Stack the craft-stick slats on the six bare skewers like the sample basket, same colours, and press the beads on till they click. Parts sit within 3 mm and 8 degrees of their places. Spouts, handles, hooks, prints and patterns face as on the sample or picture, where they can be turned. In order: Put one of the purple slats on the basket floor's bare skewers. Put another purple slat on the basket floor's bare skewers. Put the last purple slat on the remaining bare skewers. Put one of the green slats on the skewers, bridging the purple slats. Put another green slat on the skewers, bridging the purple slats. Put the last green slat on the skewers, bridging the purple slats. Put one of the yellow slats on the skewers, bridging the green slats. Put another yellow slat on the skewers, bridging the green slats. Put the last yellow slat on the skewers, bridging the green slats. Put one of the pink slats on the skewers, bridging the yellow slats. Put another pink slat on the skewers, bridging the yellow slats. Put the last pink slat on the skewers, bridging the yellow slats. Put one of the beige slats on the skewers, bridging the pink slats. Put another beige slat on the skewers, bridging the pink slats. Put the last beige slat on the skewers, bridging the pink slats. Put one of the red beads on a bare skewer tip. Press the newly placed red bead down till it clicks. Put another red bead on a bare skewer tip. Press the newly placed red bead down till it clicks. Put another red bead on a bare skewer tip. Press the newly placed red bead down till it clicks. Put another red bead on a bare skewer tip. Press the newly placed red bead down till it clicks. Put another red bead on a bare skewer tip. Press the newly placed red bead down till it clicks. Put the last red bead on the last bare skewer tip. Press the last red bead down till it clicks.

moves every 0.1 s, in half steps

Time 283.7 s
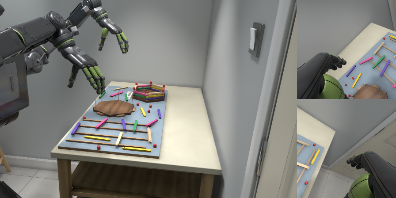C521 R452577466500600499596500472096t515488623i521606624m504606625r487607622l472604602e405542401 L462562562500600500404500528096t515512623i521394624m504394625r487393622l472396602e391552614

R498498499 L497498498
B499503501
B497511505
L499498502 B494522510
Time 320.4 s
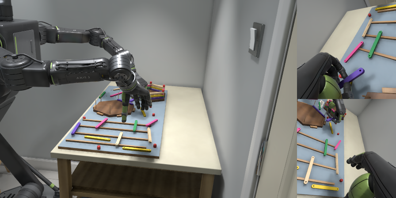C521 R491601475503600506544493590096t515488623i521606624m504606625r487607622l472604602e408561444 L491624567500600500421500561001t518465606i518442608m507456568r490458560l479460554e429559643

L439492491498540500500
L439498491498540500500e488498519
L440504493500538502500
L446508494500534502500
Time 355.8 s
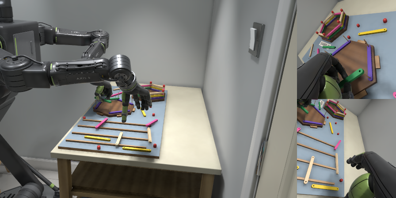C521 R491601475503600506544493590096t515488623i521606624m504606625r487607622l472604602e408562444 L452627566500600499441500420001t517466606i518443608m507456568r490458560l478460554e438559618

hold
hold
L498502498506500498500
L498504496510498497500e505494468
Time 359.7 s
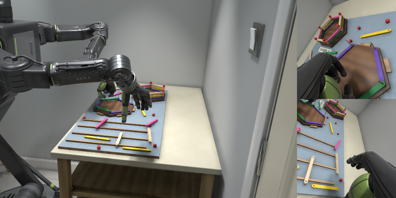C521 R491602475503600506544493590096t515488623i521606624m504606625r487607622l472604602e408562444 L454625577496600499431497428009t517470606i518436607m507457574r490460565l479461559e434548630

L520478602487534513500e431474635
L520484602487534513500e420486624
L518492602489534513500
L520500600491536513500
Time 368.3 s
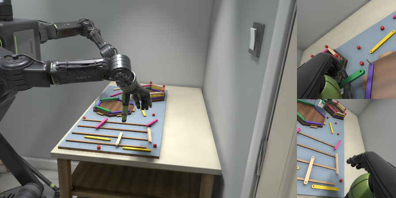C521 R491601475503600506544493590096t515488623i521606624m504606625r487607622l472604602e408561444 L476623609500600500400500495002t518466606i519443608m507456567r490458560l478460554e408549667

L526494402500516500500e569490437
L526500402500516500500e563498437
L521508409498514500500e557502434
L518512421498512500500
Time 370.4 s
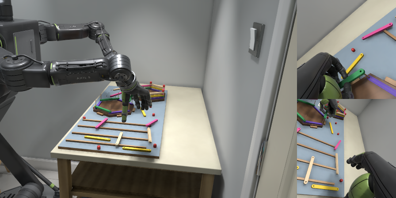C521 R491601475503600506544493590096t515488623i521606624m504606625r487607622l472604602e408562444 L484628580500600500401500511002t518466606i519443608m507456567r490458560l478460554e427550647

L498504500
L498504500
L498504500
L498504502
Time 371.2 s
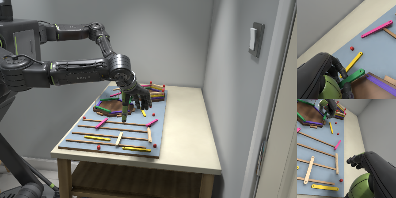C521 R491601475503600506544493590096t515488623i521606624m504606625r487607622l472604602e408562444 L484630580499600500401499510002t518466606i519443608m507456567r490458560l478460554e427551646

L498504500
L498510498498498498500
L498518500
L498524500
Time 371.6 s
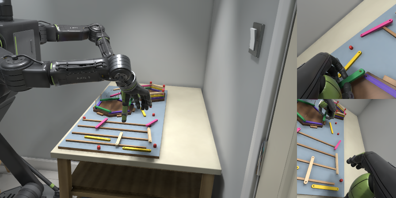C521 R491601475503600506544493590096t515488623i521606624m504606625r487607622l472604602e408562444 L484634579500600499400500509002t518466606i519443608m507456567r490458560l478460554e427553646

L498528500
L498526500
L498518502
L498510502
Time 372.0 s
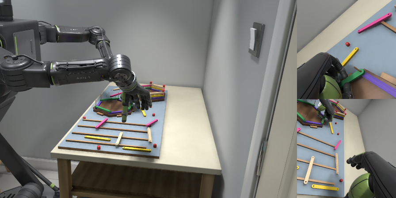C521 R491601475503600506544493590096t515488623i521606624m504606625r487607622l472604602e408562444 L484639579500600499400500509002t517466606i519443608m507456567r490458560l478460554e428557645

hold
L498500500
hold
hold
Lt500499500
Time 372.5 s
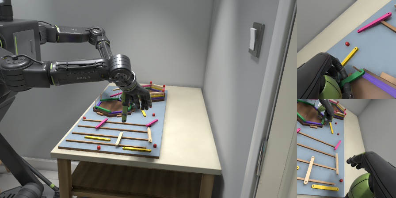C521 R491601475503600506544493590096t515488623i521606624m504606625r487607622l472604602e408562444 L484639579500600499400500509002t517466606i519443608m507456567r490458560l478460554e428557645

L498496502i500501500
L498494502t500501500i500499500e502494496
L498492500t500503500i500497500e502492496
L498490500t500505500i500495500e502494496
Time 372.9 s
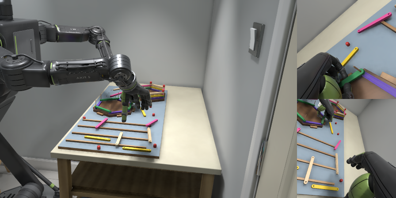C521 R491601475503600506544493590096t515488623i521606624m504606625r487607622l472604602e408561444 L484638579500600499400500509004t517467606i519441608m507456567r490458560l478460554e428556645

Re504502504 L498486500t500504500e500492500
L498472502t500501500i499497500m500501503r500500502l500500502
L500460500m500501505r500502503
L506460498500496500500m500501505r500502504
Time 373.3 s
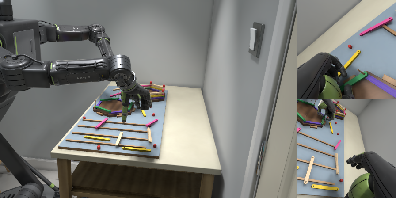C521 R491601475503600506544493590096t515488623i521606624m504606625r487607622l472604602e408561444 L484634579500600499400500509008t517470606i518437608m507457570r490459561l478460556e427553646

L518468495500490500500m500500504r500502503l500500502
L539480489500480500500r500500502
L555486484502472500500r500500502
L560492483502472500500l501501502e529500440
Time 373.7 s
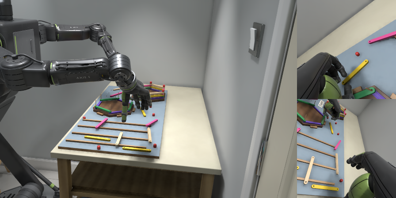C521 R491601475503600506544493590096t515488623i521606624m504606625r487607622l472604602e408561444 L492629577500600499400500496008t517470606i518437608m507457574r490460565l478460558e431552639

L551498486500474500500e525504444
L537502491500482498500l501500501e517508457
L521510494500488498500l500500501
L508520499
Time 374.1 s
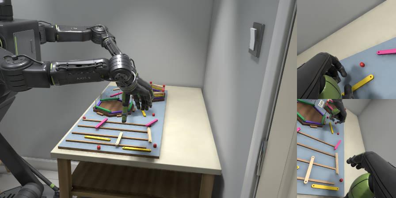C521 R491601475503600506544493590096t515488623i521606624m504606625r487607622l472604602e408561444 L501630575500600500402500481008t517470606i518437608m507457574r490460566l479461559e435553630

L500534502500498500500
L498538502
L498536502
L498526502
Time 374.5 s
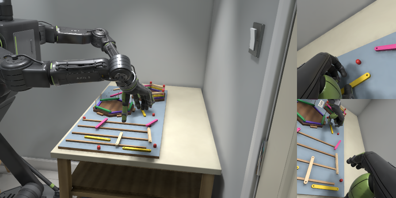C521 R491601475503600506544493590096t515488623i521606624m504606625r487607622l472604602e408561444 L501638575500600500402500481008t517470606i518437608m507457574r490460566l478461560e435558629

L498516502
hold
L498500500
hold
hold
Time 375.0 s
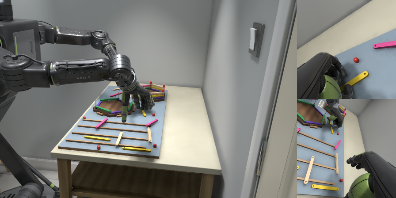C521 R491601475503600506544493590096t515488623i521606624m504606625r487607622l472604602e408561444 L501640575500600500402500481008t517470606i518437608m507457574r490460566l478461560e435560628

L498506502
L498516502
L498518502e503506488
L498514502e503504490
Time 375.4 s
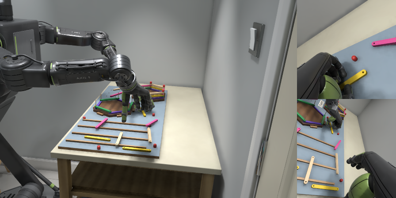C521 R491601475503600506544493590096t515488623i521606624m504606625r487607622l472604602e408561444 L501643575500600500402500481008t517470606i518437608m507457574r490460566l478461560e435561627

L498510500
L498508502
L498502502
Li500499500
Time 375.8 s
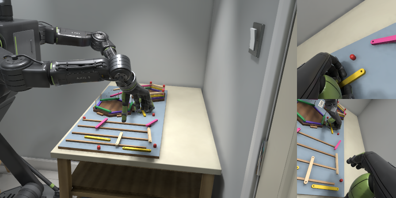C521 R491601475503600506544493590096t515488623i521606624m504606625r487607622l472604602e408561444 L501645575500600500402500481008t517470606i518437607m507457574r490460566l478461560e435562627

hold
Lt500495500i500504500
hold
hold
Li501505500
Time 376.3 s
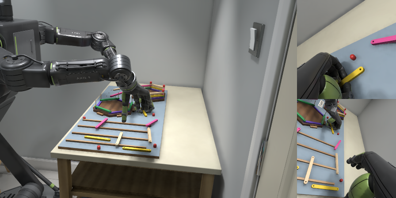C521 R491601475503600506544493590096t515488623i521606624m504606625r487607622l472604602e408561444 L501645575500600500402500481003t517466606i518439608m507457574r490460566l478461560e435562627

Lt500498500
Lt500501500i500502500
Lt500501499i500501499l500500499
Lt501498498i501503498m500500497r500499498l501500497
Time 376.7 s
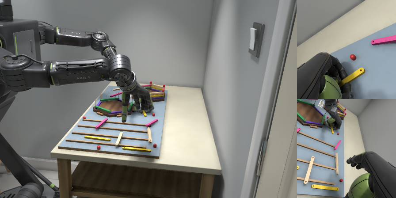C521 R491601475503600506544493590096t515488623i521606624m504606625r487607622l472604602e408561444 L501645575500600500402500481002t517466606i518441607m507457574r490460566l478461559e435562627

Li501503498r500500497
L498500500t501496498i501504499m500500497
Li500504499m500500497r500500497l501500497
Lm500500497r500500497
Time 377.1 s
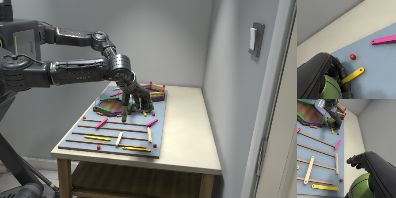C521 R491601475503600506544493590096t515488623i521606624m504606625r487607622l472604602e408561444 L501645575500600500402500481001t518465605i519442607m507457570r491460563l479461556e435562627

Lm500500497
L498498502t500497499m500500497r500500497l500500498
L498490502m500500497
L498480502t500498499i501503499r499499498l500499499
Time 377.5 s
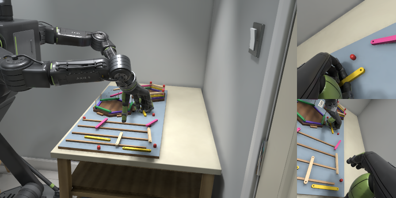C521 R491602475503600506544493590096t515488623i521606624m504606625r487607622l472604602e408561444 L501644575500600500402500481001t518465606i518442607m507456566r491460559l479461553e435562627

L498458502i500502499m500499499
L498440502r499498500l500499500
L493432507500496500500t500498500m500500501
L485434515502490500500e497462516
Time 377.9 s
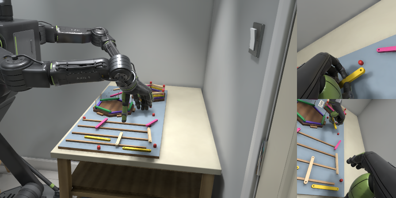C521 R491601475503600506544493590096t515488623i521606624m504606625r487607622l472604602e408561444 L500632576500600500402500479001t518466606i518442607m507456566r490459559l479460553e435556630

L472440526500478500500m500500502r500500501l500500501e492462519
L461450537500468500500
L456462547500464500500
L456466547500462500500
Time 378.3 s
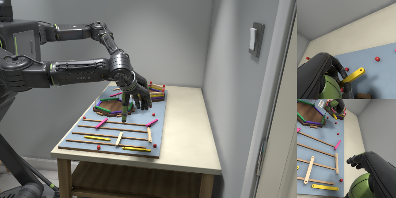C521 R491601475503600506544493590096t515488623i521606624m504606625r487607622l472604602e408562444 L493622584501600500410501457002t518466606i518442607m507456567r490459560l478460554e432549636

L454478547500462502500
L454486547500462502500
L454496547500462500500
L454504545502462500500e493502515
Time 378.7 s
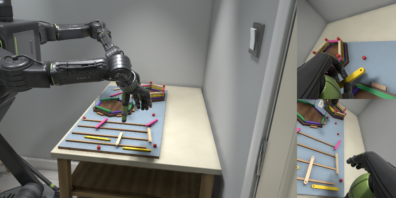C521 R491601475503600506544493590096t515488623i521606624m504606625r487607622l472604602e408562444 L484620592501600499423500436002t518466606i518442607m507456567r490459560l478460554e430548641

L458516543502466502500e495502510
L465522535500470500500
L474526526500478500500
L483522515500488500500
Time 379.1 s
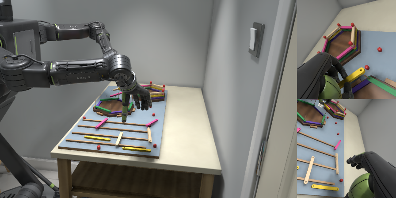C521 R491601475503600506544493590096t515488623i521606624m504606625r487607622l472604602e408561444 L477625600501600500440500420002t518466606i518442607m507456567r490459560l478460554e428550644

L491516507
L498510502
hold
L498500500
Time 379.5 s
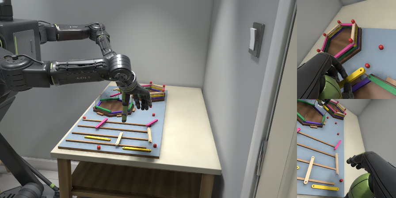C521 R491601475503600506544493590096t515488623i521606624m504606625r487607622l472604602e408561444 L476627600501600500440500420002t518466606i518442607m507456567r490459560l478460554e428551644

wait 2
L496500500
L496504498500502498500
L496506498
L498504500
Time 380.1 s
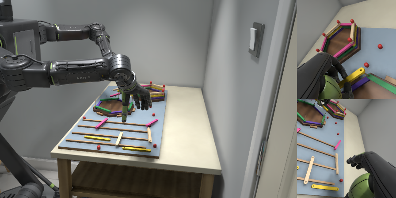C521 R491601475503600506544493590096t515488623i521606624m504606625r487607622l472604602e408561444 L476629600502600500440501420002t518466606i518442607m507456567r490459560l478460554e428552644

L498504500
L498504500
L498504500
L498504502
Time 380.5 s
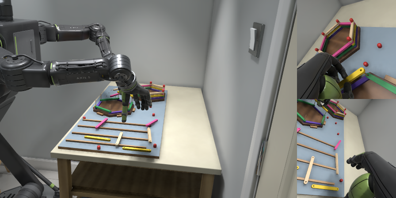C521 R491601475503600506544493590096t515488623i521606624m504606625r487607622l472604602e408561444 L476630600502600500440501420002t518466606i518442607m507456567r490459560l478460554e429553644

L498504502
hold
hold
hold
L498504500
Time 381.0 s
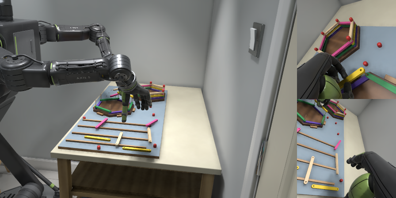C521 R491601475503600506544493590096t515488623i521606624m504606625r487607622l472604602e408561444 L476631600502600500440501420002t518466606i518442607m507456567r490459560l478460554e428553644

L498512498502500500500
L498522500
L498528500
L498522502
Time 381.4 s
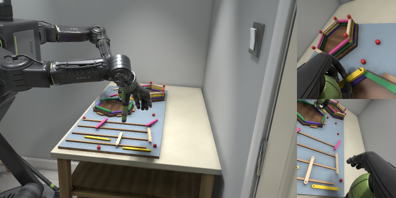C521 R491601475503600506544493590096t515488623i521606624m504606625r487607622l472604602e408561444 L476635600501600501439502420002t518466606i518442607m507456567r490459560l478460554e429556642

L498514502
hold
L498500500
hold
hold
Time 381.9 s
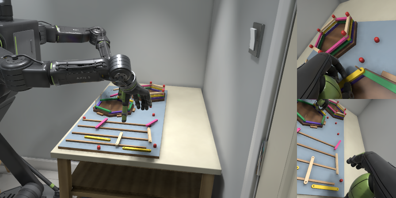C521 R491601475503600506544493590096t515488623i521606624m504606625r487607622l472604602e408561444 L476637600501600501440502420002t518466606i518442607m507456567r490459560l478460554e429557642

Rm500499500
Ri498500500m500485500r500492501l500499501
Ri496500500m500453485r500462496l502480507
Ri495500500m501444465r502437471l505448499
Ri496500500m502456453r502445450l507437472
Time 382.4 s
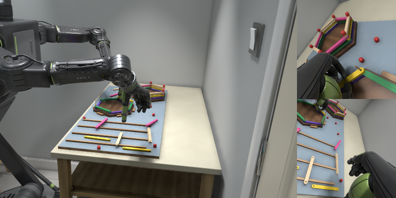C521 R491601475503600506544493590087t515488623i518605624m504575620r487583622l473593607e408561444 L476637600501600501440502420002t518466606i518442607m507456567r490459560l478460554e429557642

Rm502481463r502471450l505457453
Rr501494474l502484460
Rm501499493l500499483
Rr501500498l501500497
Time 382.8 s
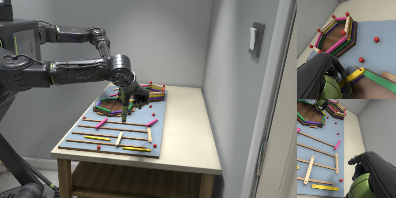C521 R491601475503600506544493590072t515488623i515605624m506544576r490540570l478539564e408561444 L476637600501600501440502420002t518466606i518442607m507456567r490459560l478460554e429557642

R492498505t500511501i500484500r500501496l501501497 Lt500499500i500501500
R481500511500496500500i500483499 L498496500t499500500i500501500
R462506523500492500500t500513501i500485496r500500498 Lt500502500i500498500
R439510537500488500500t500510497i500486483l500500499 L498494500t500504500i499496500
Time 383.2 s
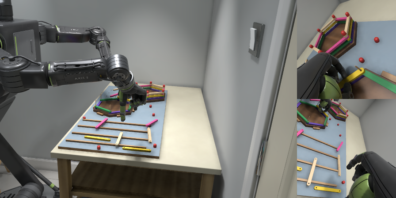C521 R487602477503600506541493591052t515499624i515588623m507544574r490540566l479539560e405563441 L476637600501600501440502420003t517466607i518441608m507456567r490459560l478460554e429557642

R422516548500484500500t500511491i501488485e459512463 L498492502
R418520552500482500500t501513483i501490488 L498486502i499497500m500500501r500500501l500500501
R415528553502482500500t500510485i501491497 L502478500500502500500i500498500m500501504r500501503l500500502
R415534553502482500500t501511490i502488500 L506466498500506500500m500501505r500501505e500478504
